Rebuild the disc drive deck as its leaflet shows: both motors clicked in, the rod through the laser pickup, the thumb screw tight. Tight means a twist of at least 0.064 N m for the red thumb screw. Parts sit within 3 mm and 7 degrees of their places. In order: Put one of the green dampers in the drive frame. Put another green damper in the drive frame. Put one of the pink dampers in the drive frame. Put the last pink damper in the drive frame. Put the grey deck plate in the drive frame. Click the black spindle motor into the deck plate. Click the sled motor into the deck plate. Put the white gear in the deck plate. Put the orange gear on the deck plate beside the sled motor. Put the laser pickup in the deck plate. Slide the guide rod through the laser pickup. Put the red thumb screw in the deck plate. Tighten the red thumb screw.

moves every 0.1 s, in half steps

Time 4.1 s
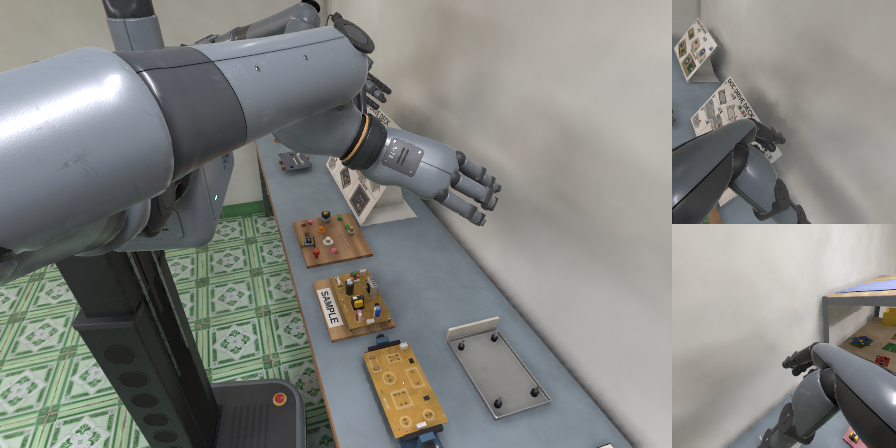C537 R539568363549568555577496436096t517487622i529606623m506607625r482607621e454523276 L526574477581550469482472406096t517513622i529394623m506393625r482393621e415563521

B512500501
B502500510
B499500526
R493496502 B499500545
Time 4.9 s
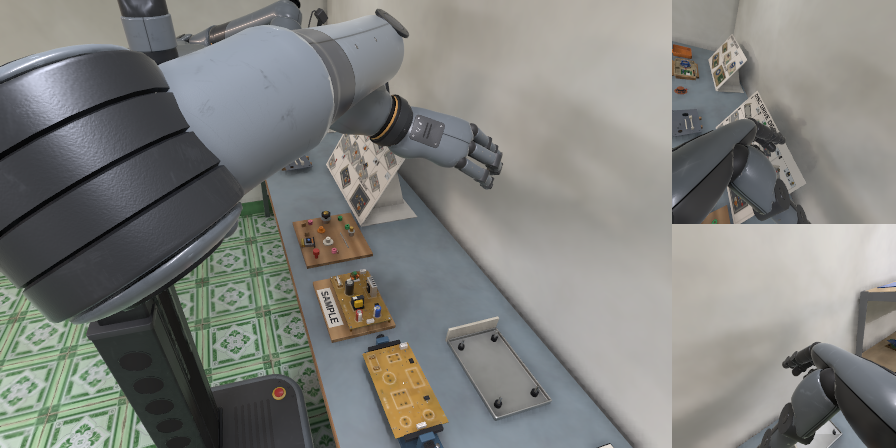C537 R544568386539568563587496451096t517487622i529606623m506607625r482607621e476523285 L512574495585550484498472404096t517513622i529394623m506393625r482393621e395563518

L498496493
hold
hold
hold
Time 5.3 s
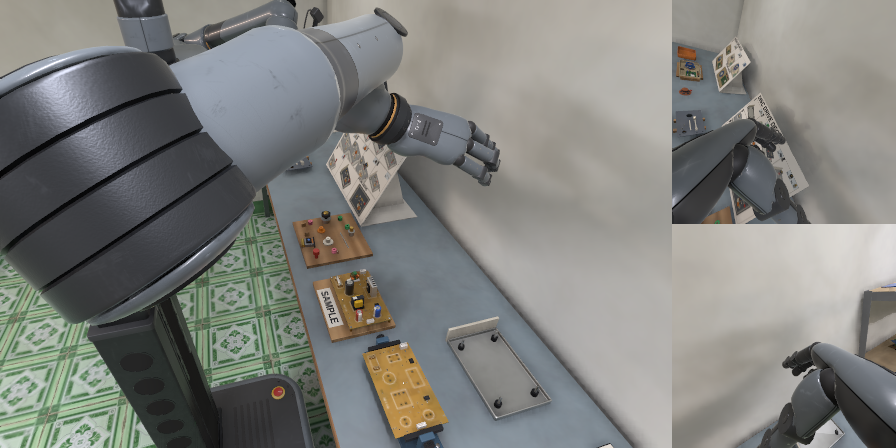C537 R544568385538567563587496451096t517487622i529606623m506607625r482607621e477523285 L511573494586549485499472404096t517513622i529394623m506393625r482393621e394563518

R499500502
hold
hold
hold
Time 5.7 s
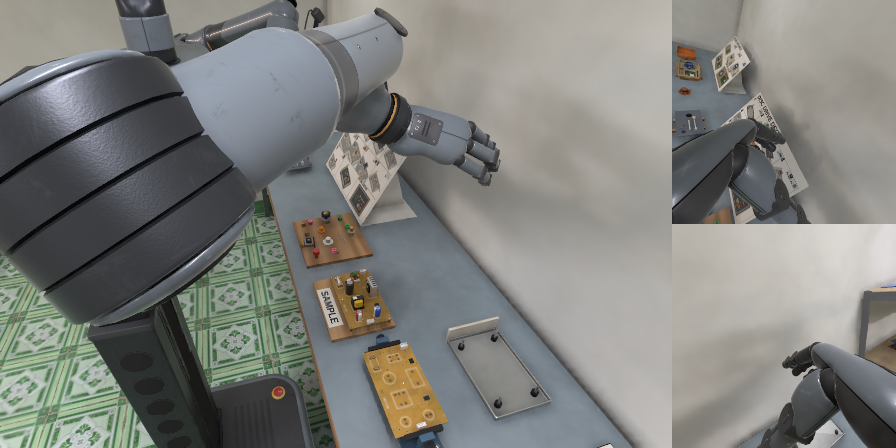C537 R544568386538568563587496451096t517487622i529606623m506607625r482607621e477523285 L511573495586549484499472404096t517513622i529394623m506393625r482393621e394563518

hold
hold
L500502500
L499504496496502501500
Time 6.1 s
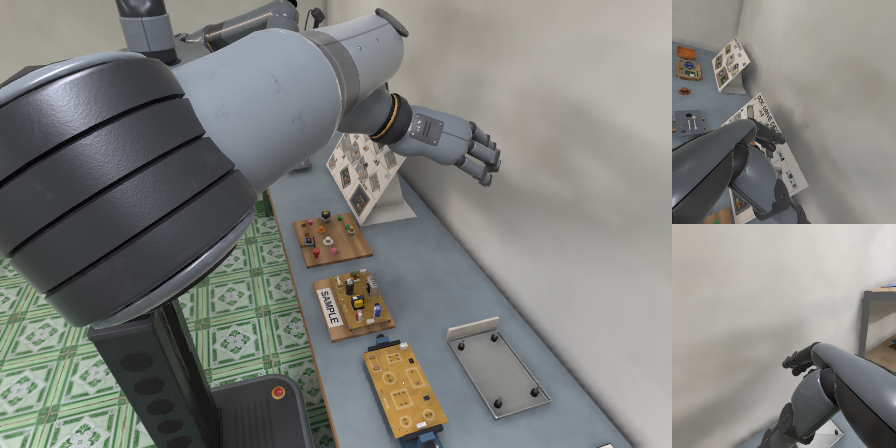C537 R544568386538568563587496451096t517487622i529606623m506607625r482607621e477523285 L511573494586549484499472404096t517513622i529394623m506393625r482393621e394562518

L499506489489502501500
L500510485480504503500
L502514480474506503500
L499514475468508503500e493512494
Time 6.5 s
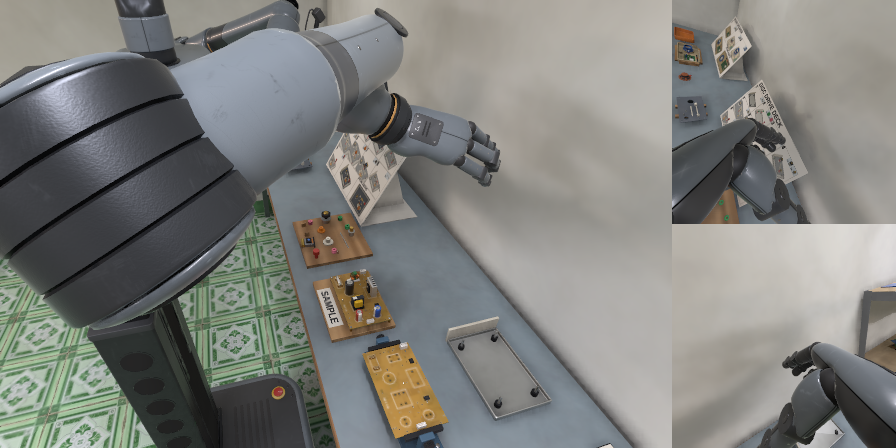C537 R544568385538568563587496451096t517487622i529606623m506607625r482607621e477523285 L511575491584548476497459409096t517513622i529394623m506393625r482393621e394565518

L499512468461508503500e489512497
L500508465454508501500e489520495
L502500459448508499500e493526494
L502490459440508499500e490528493
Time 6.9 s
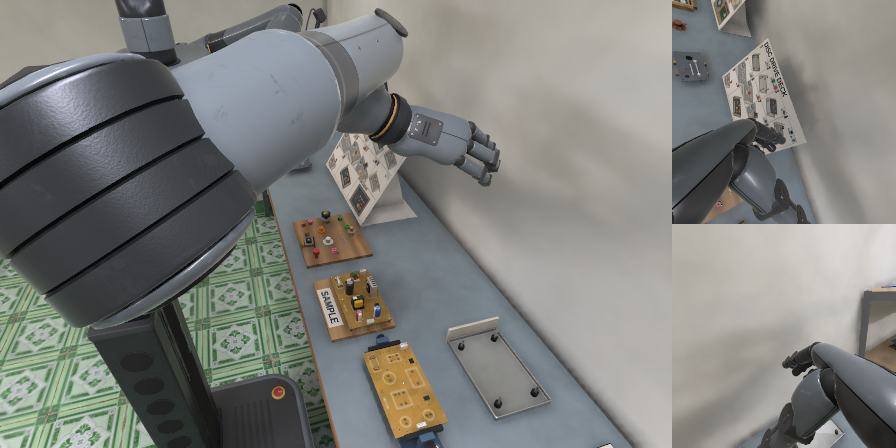C537 R544568386538568563587496451096t517487622i529606623m506607625r482607621e477523285 L511577483582537457492432427096t517513622i529394623m506393625r482393621e392569517

L503478461434508497500e490530491
L503466470429506493500e489534486
L504452478424502490500e488536484
L506440493418498488500e486536483
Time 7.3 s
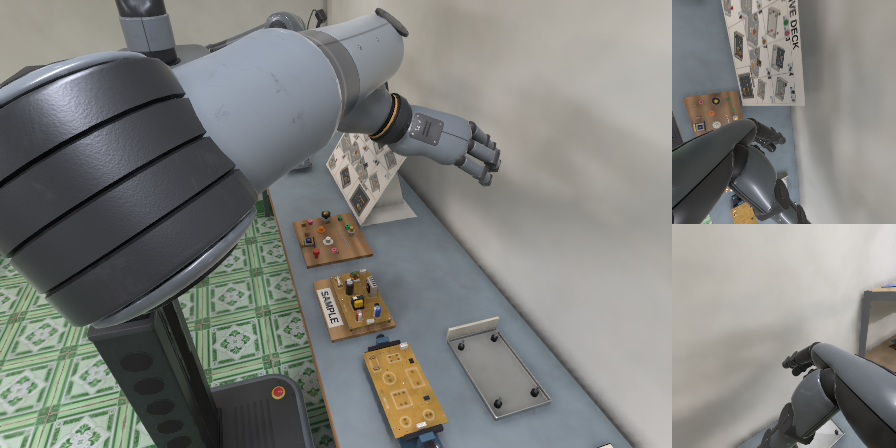C537 R544568386538568563587496451096t517487622i529606623m506607625r482607621e477523285 L512569475581506442487405472096t517513622i529394623m506393625r482393621e391575514

L509430513412496486500e489538482
L509424538408492485500e489540480
L510424566406488485500e492542479
L510432593405482484500e492544477
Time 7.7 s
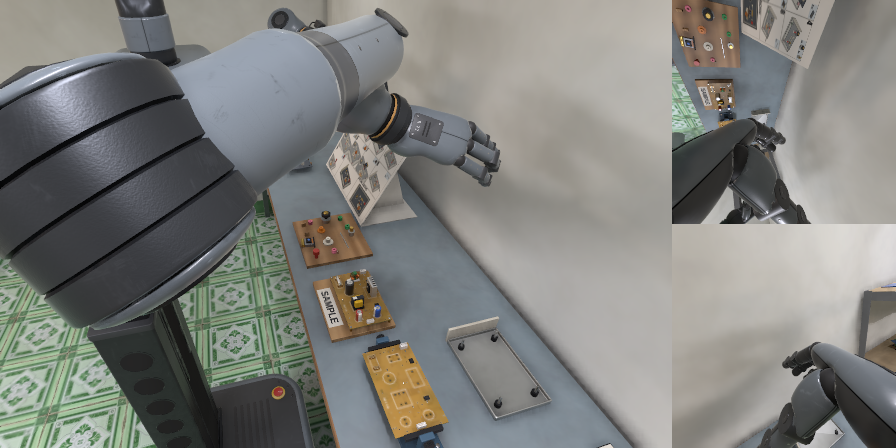C537 R544568385538568563587496451096t517487622i529606623m506607625r482607621e477523285 L514551483583463458477409535096t517513622i529394623m506393625r482393621e388582511

L506446619402478485500e491544474
L501464644402476487500e492542472
L495490663401472489500e492542471
L490522672400470491500e493542469
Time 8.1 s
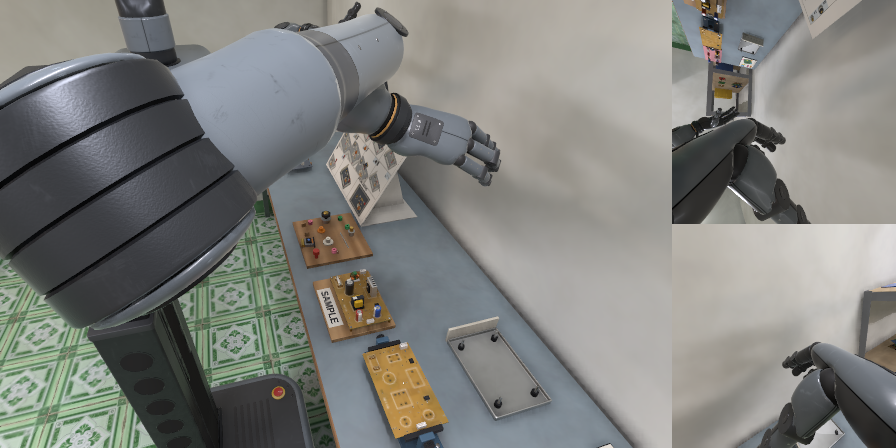C537 R544567386538567563587496451096t517487622i529606623m506607625r482607621e477523285 L514542515581443509460456580096t517513622i529394623m506393625r482393621e387591506

L485554677400470493500e493540469
L476586677401468496500e493538467
L463618679401462502500e491534466
L446652680397458509500e489530467
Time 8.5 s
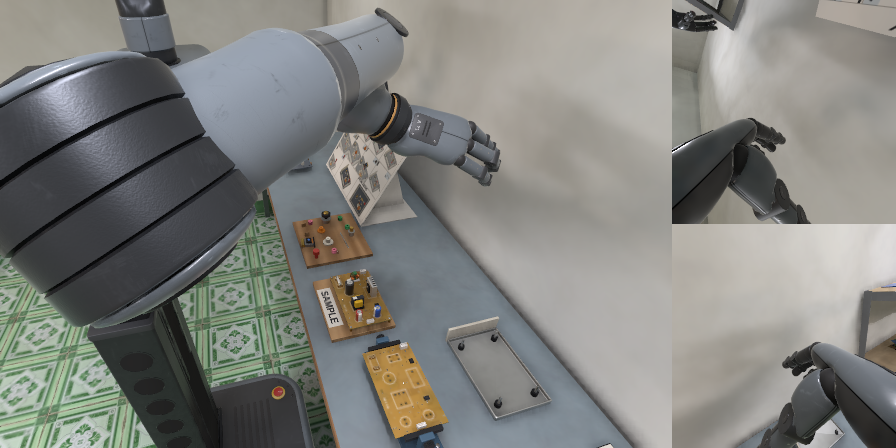C537 R544568386538568563587496451096t517487622i529606623m506607625r482607621e477523285 L509560555571468563440519577096t517513622i529394623m506393625r482393621e385598500

L426680672394454512500e486524469
L403698649395452515500
L387694619403454517500
L378670589413456518500
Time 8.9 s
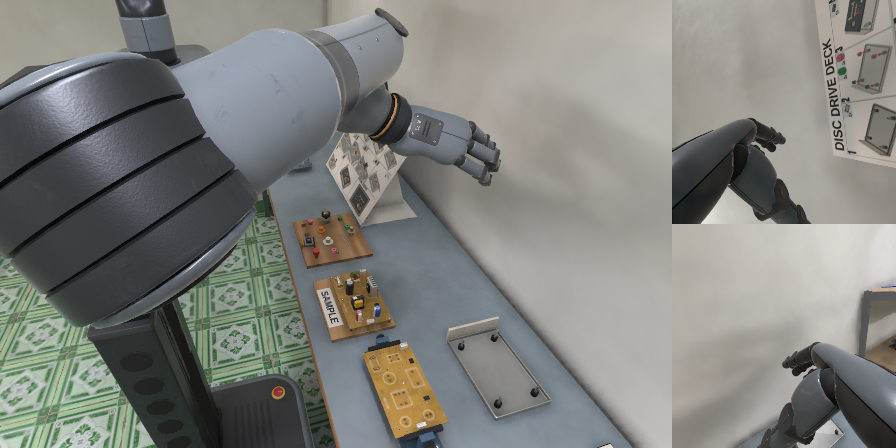C537 R544568386538568563587496451096t517487622i529606623m506607625r482607621e477523285 L489603588545533583418552524096t517513622i529394623m506393625r482393621e382601494

L376640565424458517500e480498484
L381618544433462513500e486500485
L391600524442466512500
L402584513449468510500
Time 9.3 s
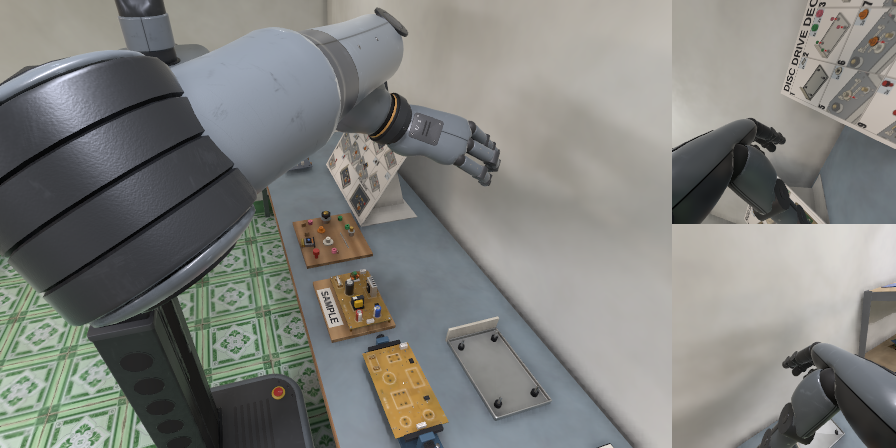C537 R544567386538568563587496451096t517487622i529606623m506607625r482607621e477523285 L463631597519574564414544475096t517513622i529394623m506393625r482393621e378600491

L415570504456472508500
L432554498463478506500e492500493
L445540496472482504500
L462528495480488503500
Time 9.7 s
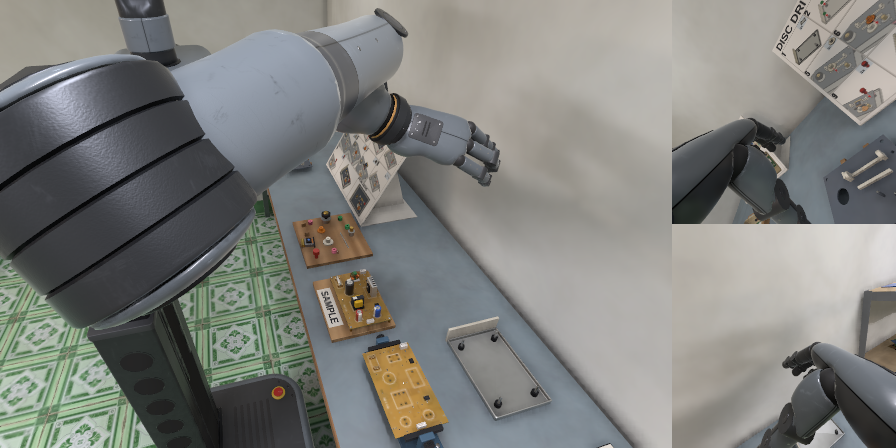C537 R544568386538568563587496451096t517487622i529606623m506607625r482607621e477523285 L447644596507590543419530450096t517513622i529394623m506393625r482393621e376600490

L476516495489492503500
hold
hold
hold
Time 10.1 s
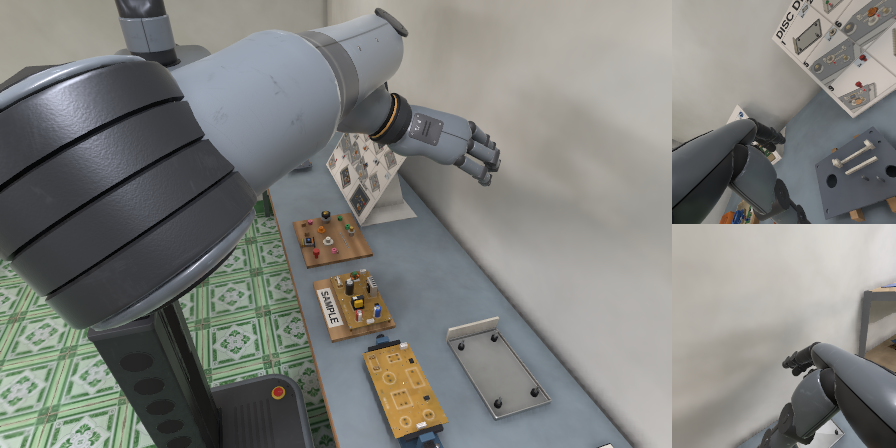C537 R544568386538568563587496451096t517487622i529606623m506607625r482607621e477523285 L443646595504592538420526446096t517513622i529394623m506393625r482393621e375599489

L500500500
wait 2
R500502500503500503500
R502506501510502507500
R501510502521504515500
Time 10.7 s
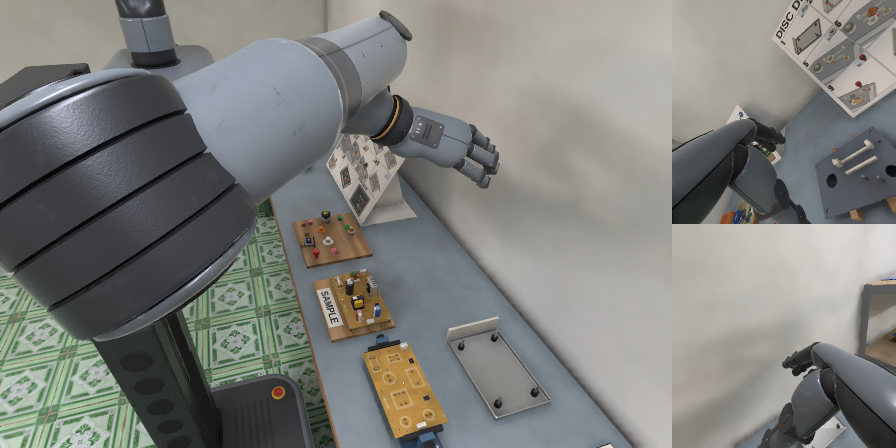C537 R544568386536566566587502450096t517487622i529606623m506607625r482607621e477524284 L443647595504592538420526446096t517513622i529394623m506393625r482393621e375599489

R503514503531506522500
R503516505539508528500
R503518509550510536500
R504518514559510541500e503564476
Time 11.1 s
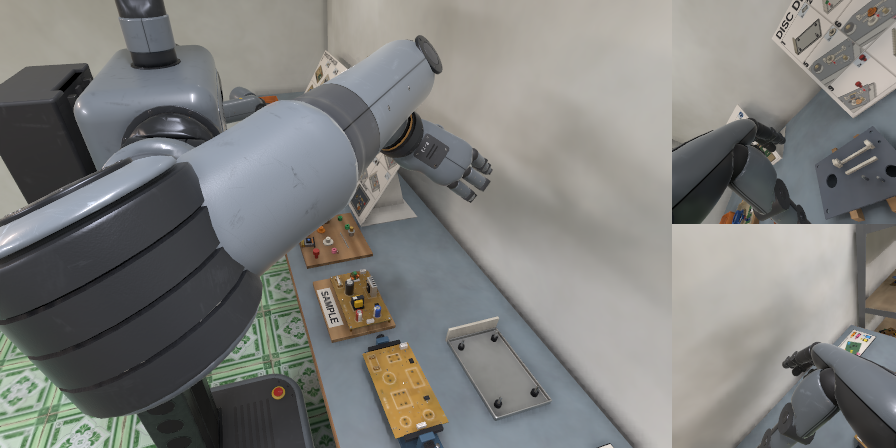C537 R544572388528548583579538451096t517487622i529606623m506607625r482607621e478532281 L443646595504592538420526446096t517513622i529394623m506393625r482393621e375599489

R506518516568514545500e507582477
R506516521578516553500e504590480
R512514524584518561500e505598485
R515512525589520566500e506608493 Le500500500
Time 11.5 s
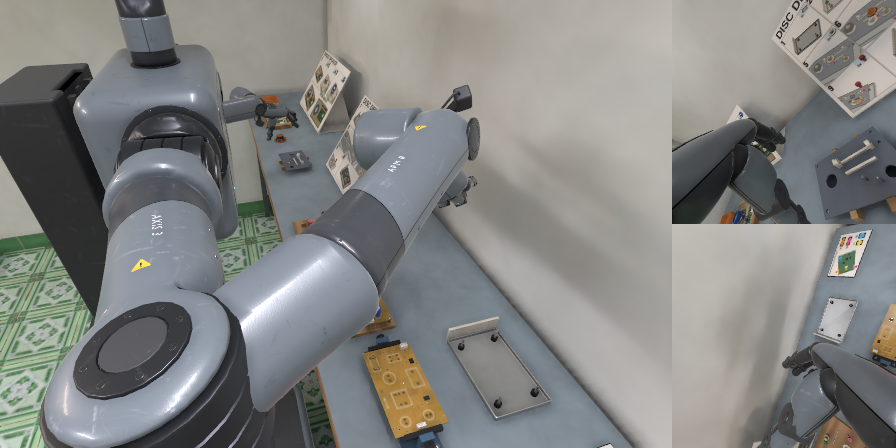C537 R546573394529505596547586481096t517487622i529606623m506607625r482607621e479550277 L443646595504592538420526446096t517513622i529394623m506393625r482393621e375599489

R519512527594522570500e502614501
R526518526596524577500e501618511
R529524528599526582500e501620523
R531536530597526587500e498620535
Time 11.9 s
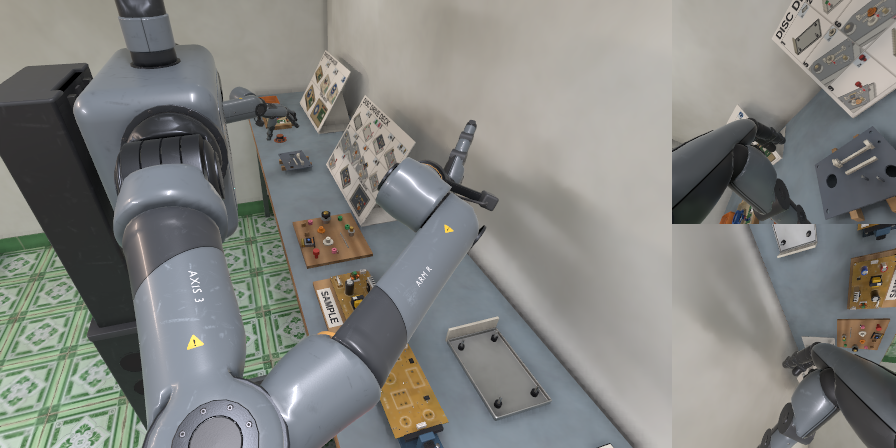C537 R552577399556465575495589545096t517487622i529606623m506607625r482607621e480575279 L443646595504592538420526446096t517513622i529394623m506393625r482393621e375599489

R529550536594524591500e496618547
R522566544589522593500e495614559
R512582558585522599500
R499592573580520603500
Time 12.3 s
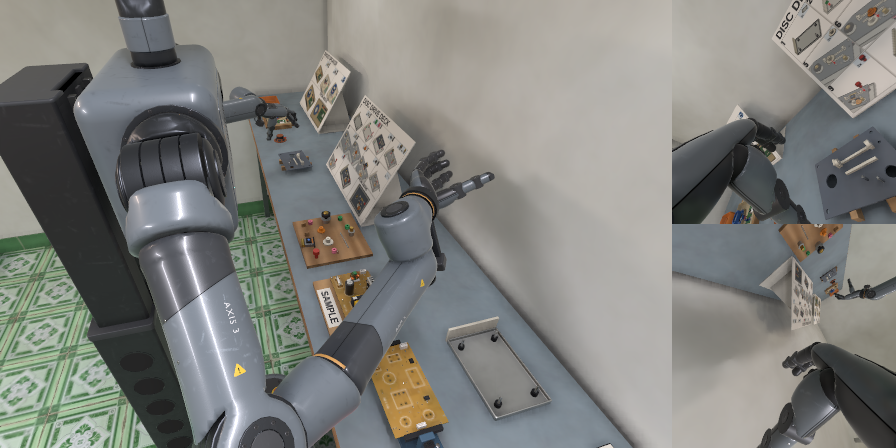C537 R557592409589480541464525590096t517487622i529606623m506607625r482607621e479600292 L443646595504592538420526446096t517513622i529394623m506393625r482393621e375599489

R484600587575518606500
R470606600569520610500
R450608612560520612500
R427610620550516611500e501550594
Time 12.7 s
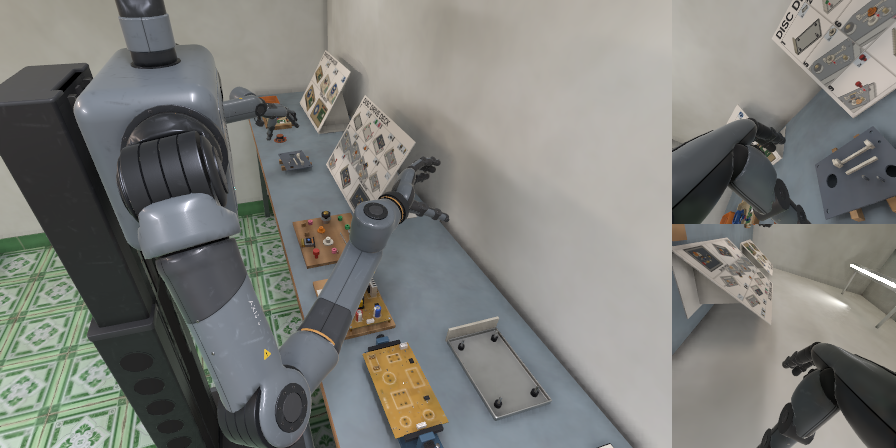C537 R549617431587538531488455589096t517487622i529606623m506607625r482607621e478617311 L443646595504592538420526446096t517513622i529394623m506393625r482393621e375599489

R403606621541514608500e502538590
R386594616528512600500e501530586
R374580606517508589500e499524581
R370564593509506576500e499516573
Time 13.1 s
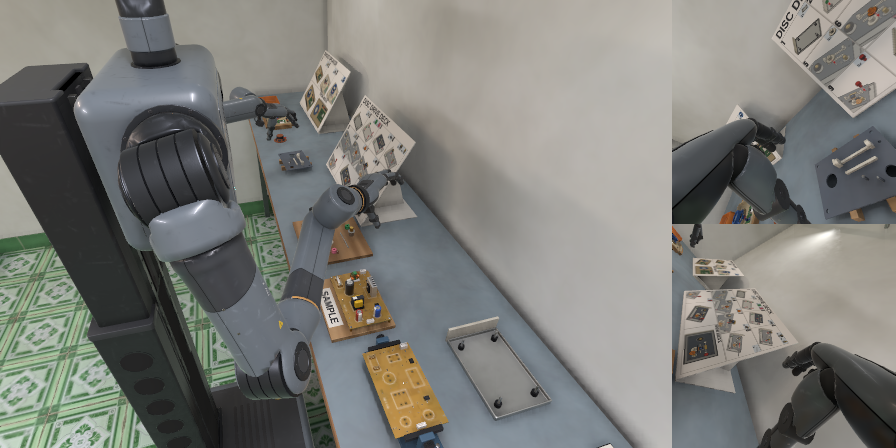C537 R523637456546581537532446578096t517487622i529606623m506607625r482607621e477624330 L443647595504592538420526446096t517513622i529394623m506393625r482393621e375599489

R375550575502504563500e500510565
R389538559499502552500e497506553
R405526545497502539500e497504545
R426518530496502528500e498502535
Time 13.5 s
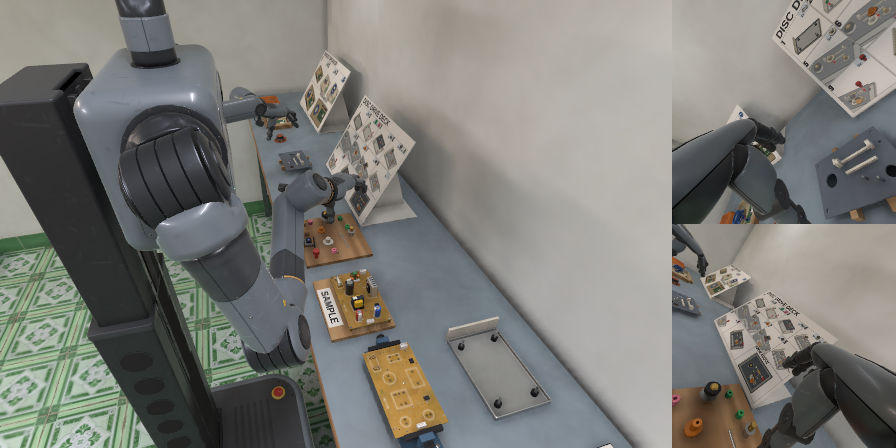C537 R499645468517592535551461577096t517487622i529606623m506607625r482607621e476626343 L443647595504592538420526446096t517513622i529394623m506393625r482393621e375599489

R451512519496500520500e500500521
R476506510e501500511
hold
hold
hold
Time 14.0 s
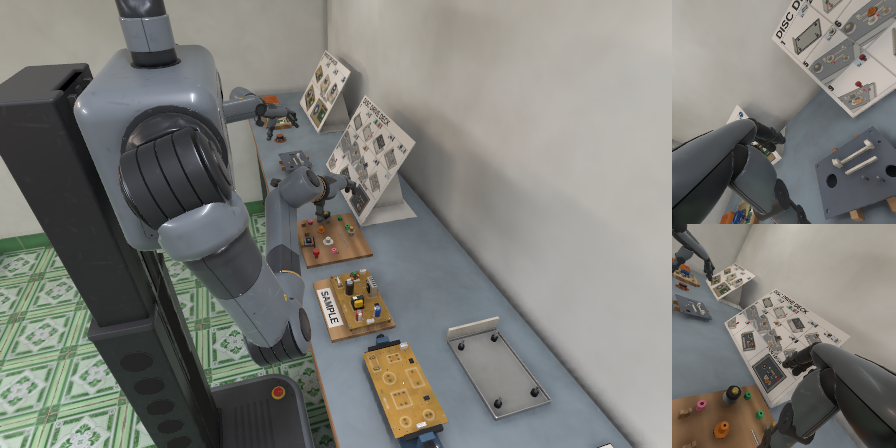C537 R494646470511593534553466578096t517487622i529606623m506607625r482607621e476626346 L443646595504592538420526446096t517513622i529394623m506393625r482393621e375599489

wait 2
Rr500495501
Rr502473499
Rr505441478
Rr504442453
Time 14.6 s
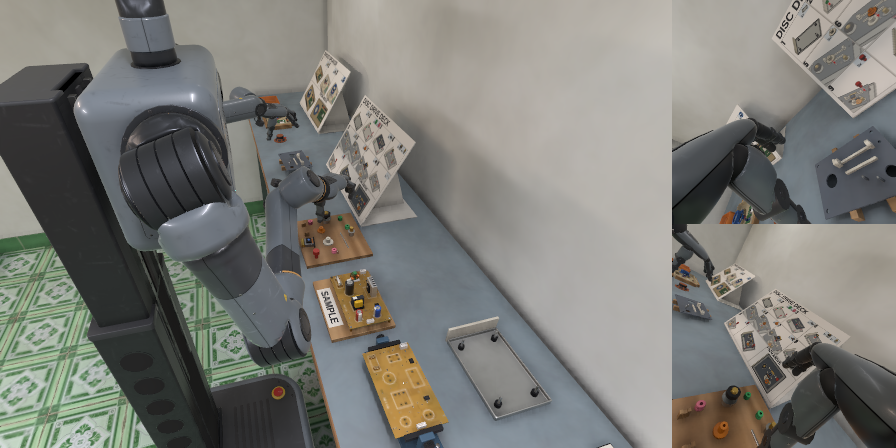C537 R494646470511593534553466578096t517487622i529606623m506607625r485575618e476626346 L443646595504592538420526446096t517513622i529394623m506393625r482393621e375599489

Rr502465449
hold
hold
Rr500500497
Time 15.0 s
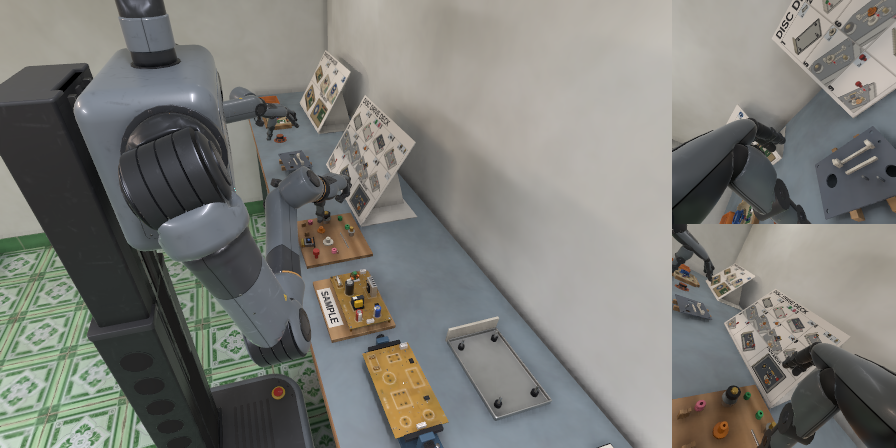C537 R494646470511593534553466578096t517487622i529606623m506607625r487540568e476626346 L443646595504592538420526446096t517513622i529394623m506393625r482393621e375599489

R501500504499500502500t500504501i500496501m500496500
R503504511497500503500t500510502i499491501m500490500
R507510519495498503500t500511501i499489501m500488500
R508512523493498502500t500512501i499488500m500488500
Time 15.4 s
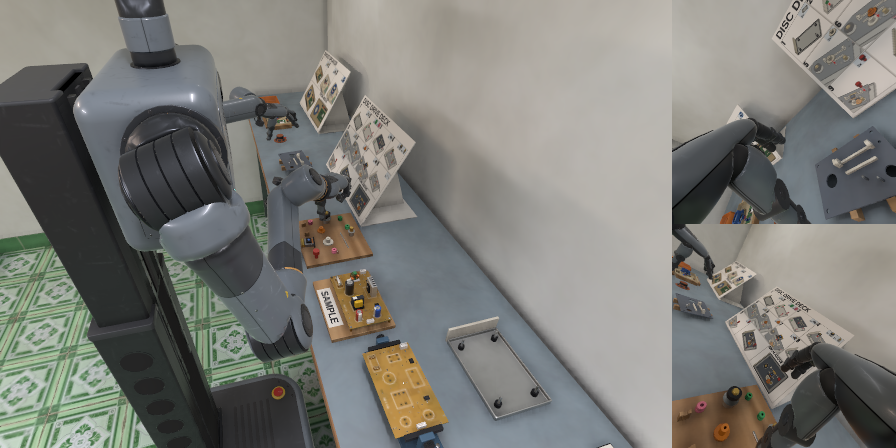C537 R494647472509594532553468579085t517496624i528597625m506598625r487540567e477626348 L443646595504592538420526446096t517513622i529394623m506393625r482393621e375599489

R508510523493498502500t500512500i499488500m500488500
R508510521493498502500t500512500i499489500m500488500
R508510523493498502500t500511500i499488500m500488500
R508510523493498502500t500511500i499488500m500488500
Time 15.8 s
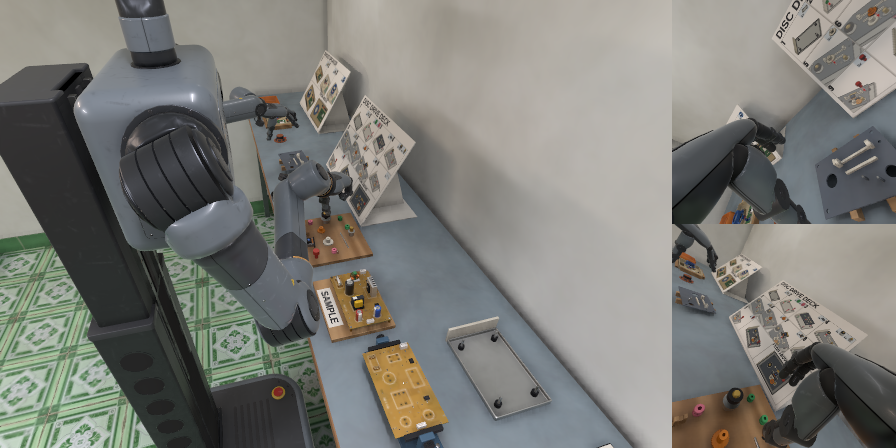C537 R496650477507596527552473581056t517510624i527582625m506583625r487540567e479624355 L443646595504592538420526446096t517513622i529394623m506393625r482393621e375599489

R508510521494498500500t500510500i499488500m500488500
R506512521494498500500t500509500i499488500m500488500
R506512521493498502500t500509500i499494500m500489500
R508512521493498502500t500510500i499494500m500495500
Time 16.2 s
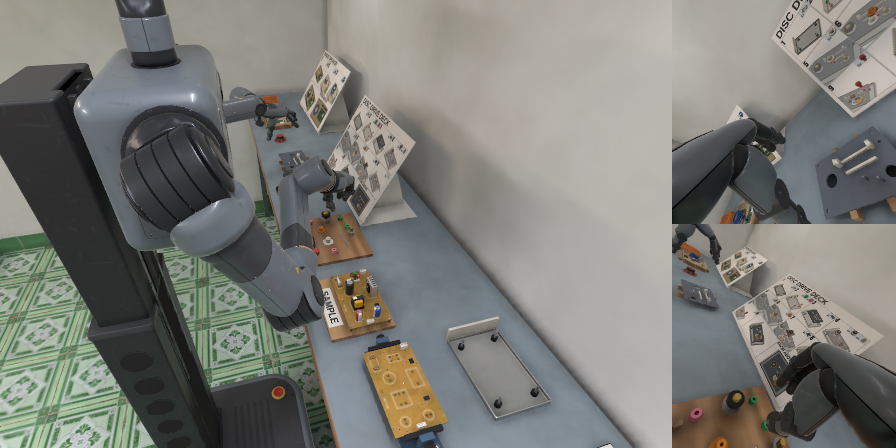C537 R497653481506597522551478583030t517521624i525568625m506568625r487540567e481622361 L443646595504592538420526446096t517513622i529394623m506393625r482393621e375599489

R508512521493498502500t500501499i500497499
R506514521493498502500t501511497i499491498m500494498r500500498e520484525
R505516518494498500500t500503500i500499500m500498500r500500499e527480523
R505516518494498500500t500508499i500497500m500496499e522480523
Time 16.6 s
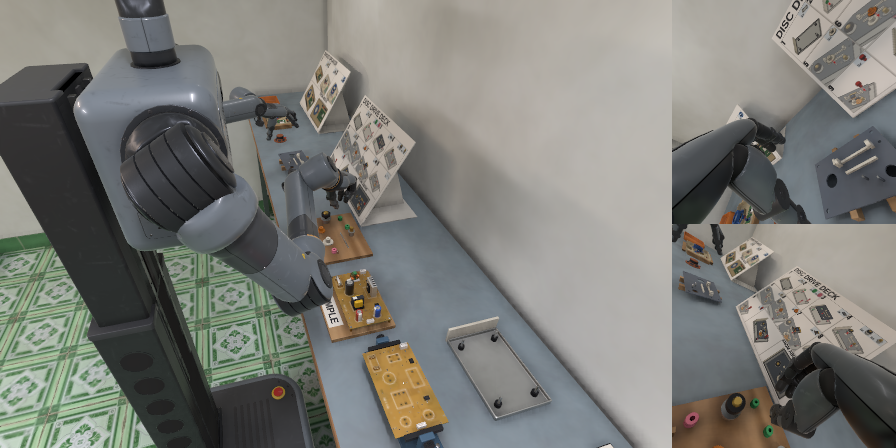C537 R499656486505598517550483585015t518531622i525562624m506563624r487540566e485619367 L443646595504592538420526446096t517513622i529394623m506393625r482393621e375599489

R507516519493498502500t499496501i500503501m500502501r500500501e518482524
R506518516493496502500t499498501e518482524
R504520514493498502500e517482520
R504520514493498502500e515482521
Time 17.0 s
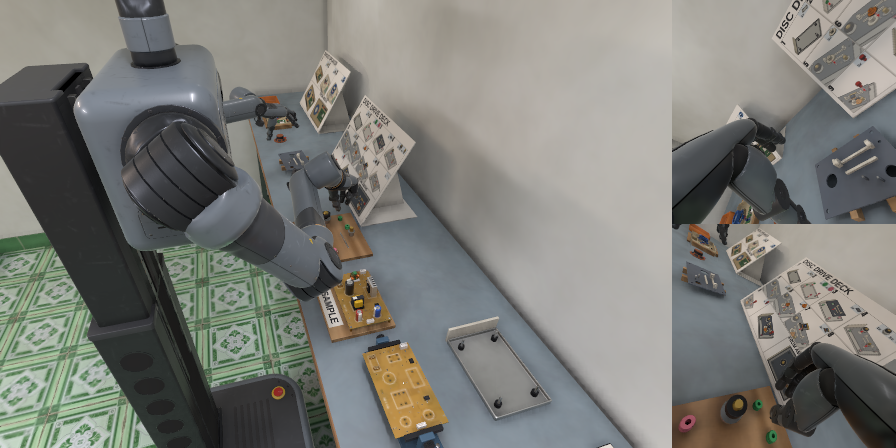C537 R500660489503599512549488587019t517529624i525564625m506565625r487540567e489615372 L443646595504592538420526446096t517513622i529394623m506393625r482393621e375599489

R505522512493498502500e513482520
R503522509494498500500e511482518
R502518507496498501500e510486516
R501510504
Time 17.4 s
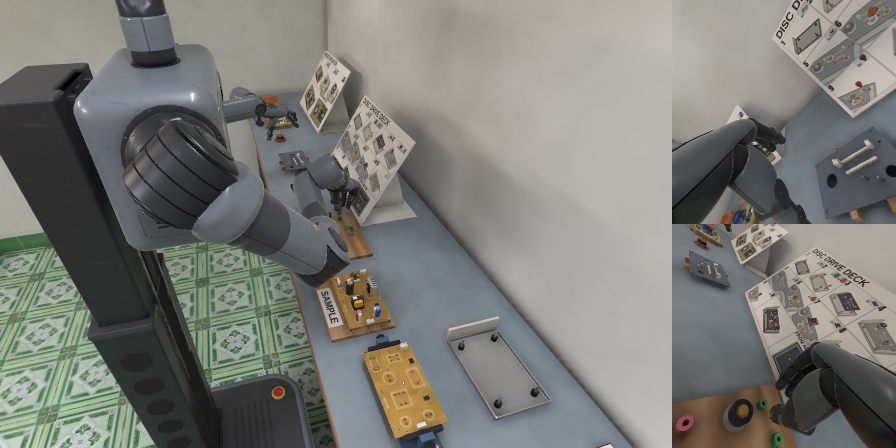C537 R501665491502600507547493588019t517529624i525564625m506565625r487540567e491611376 L443647595504592538420526446096t517513622i529394623m506393625r482393621e375599489

hold
hold
R491522503498500499500e507490511
R483544507e511480520
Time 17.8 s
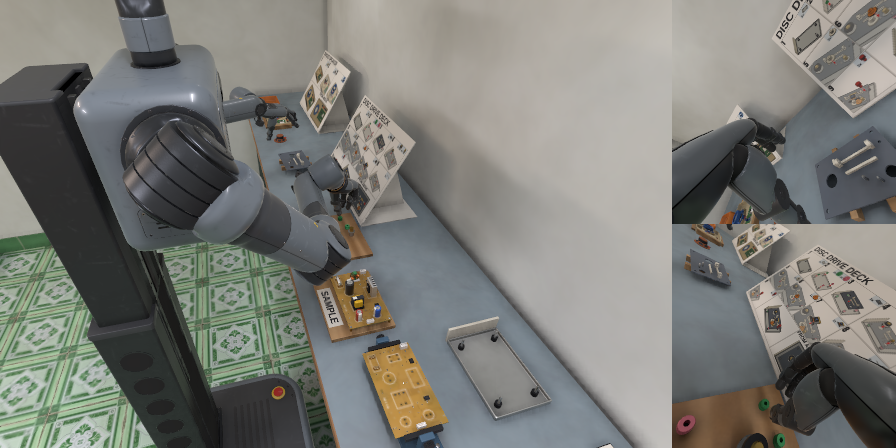C537 R500667492502600506547493588019t516529624i525564625m506565625r487540567e492610377 L443646595504592538420526446096t517513622i529394623m506393625r482393621e375599489

R489544507498500499500e511478520
R497532503498500501500e511482514
R500516500e508490507
R501504498
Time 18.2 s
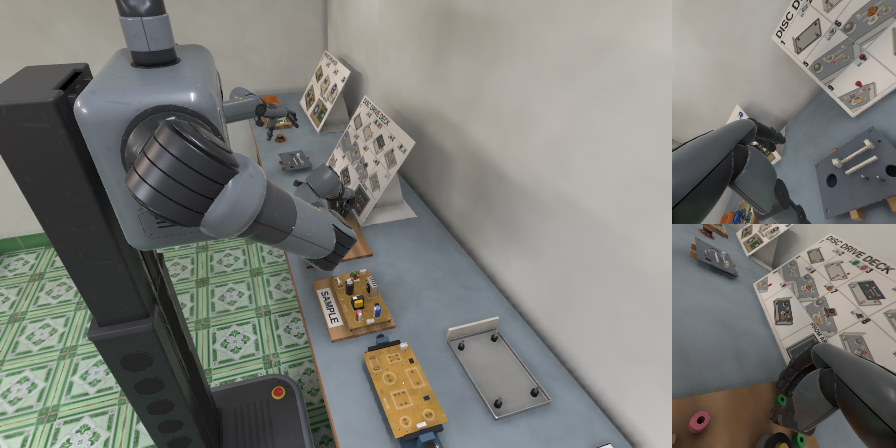C537 R499674493502600505547495588019t516529624i525565625m506565625r487540567e494607381 L443647595504592538420526446096t517513622i529394623m506393625r482393621e375599489

hold
hold
Rt500506500i500495500m500495500
hold
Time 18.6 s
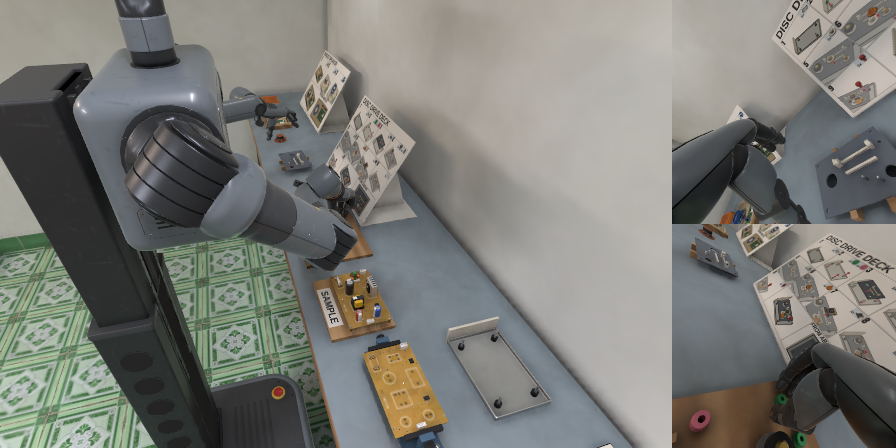C537 R498674493502600505547495588015t516530624i525562625m506562625r487540567e494607381 L443646595504592538420526446096t517513622i529394623m506393625r482393621e375599489

Rt501507500i499494500m500495500
Rt501506500i499494500m500495500
Ri499494500m500494500
Rt501504498i500498499m500499499
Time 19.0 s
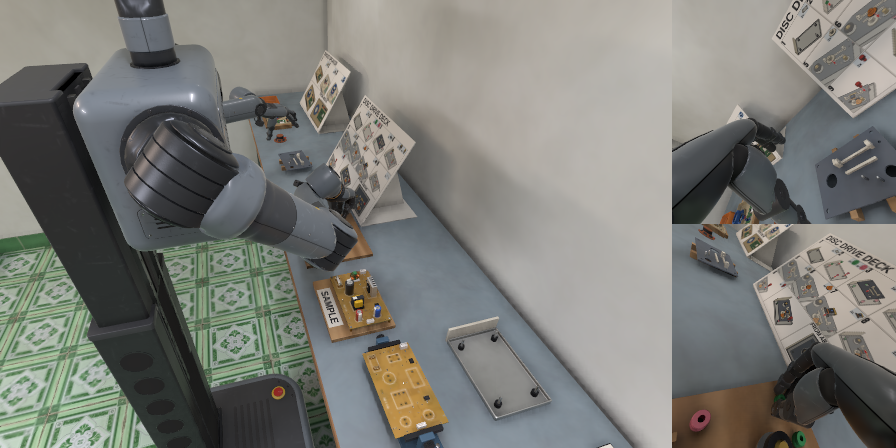C537 R498674493502600505547495588007t516533625i524557626m506558626r487540567e494607381 L443646595504592538420526446096t517513622i529394623m506393625r482393621e375599489

Rt501509497i500498498m500498498r500500498
Rt501513495i500496497m500497497r500500497
R500494500m500496498
R500480500t501511497r500500497e521484500
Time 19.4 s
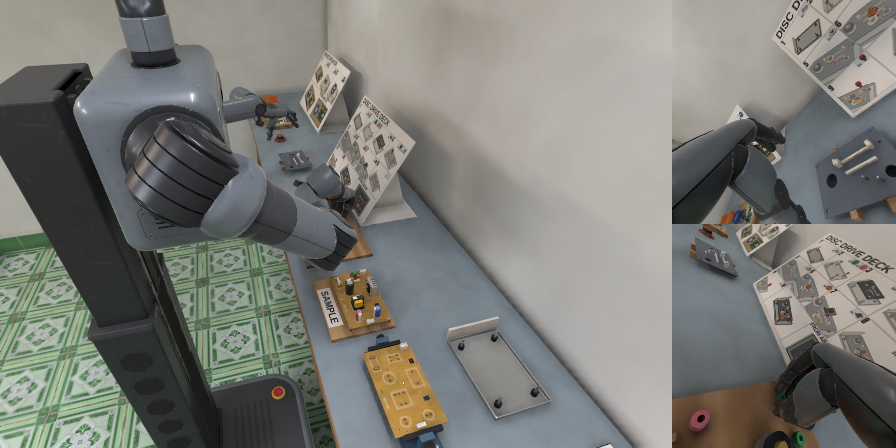C537 R498673493502600505547495588006t516536623i525558624m506559624r487540564e494607380 L443647595504592538420526446096t517513622i529394623m506393625r482393621e375599489

R500466500i500494499m500495498r500500497e535470500
R500462500r500500497e537466501
R501470498e529472502
R498484499500498500500r500500497
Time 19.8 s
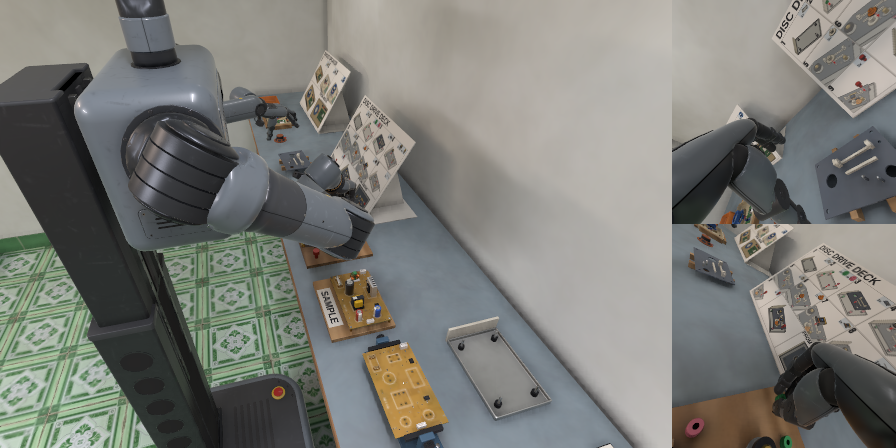C537 R499666492502600505547495588006t516536623i524558625m506559624r487540561e501600381 L443646595504592538420526446096t517513622i529394623m506393625r482393621e375599489

hold
R500500500t501508497i500496498r500501497 L500500500
Rt501507498m500496498
Ri500497499r500501499
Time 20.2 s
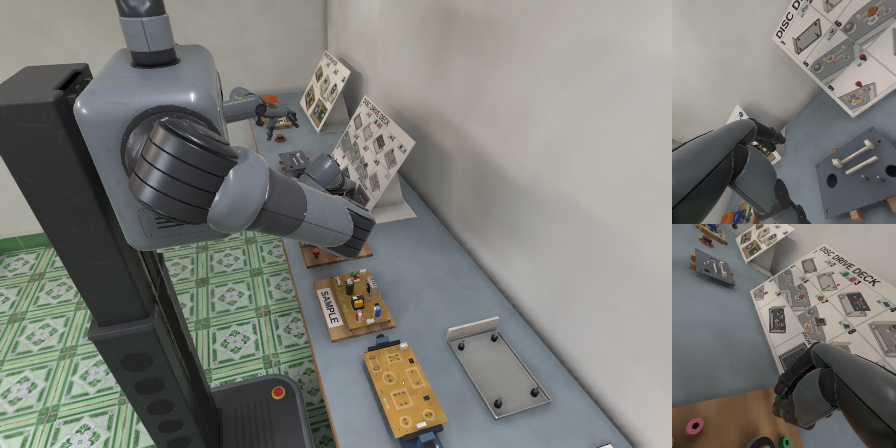C537 R499666493502600505546495588006t516536623i524557624m506559624r487541558e502600381 L443647595504592538420526446096t517513622i529394623m506393625r482393621e375599489

R501494498501502498500r500502499
R506470487506506493500m500497499e520492483
R514448469514512489500e533494460
R522450440517516486500t502508498m500496499e533508431
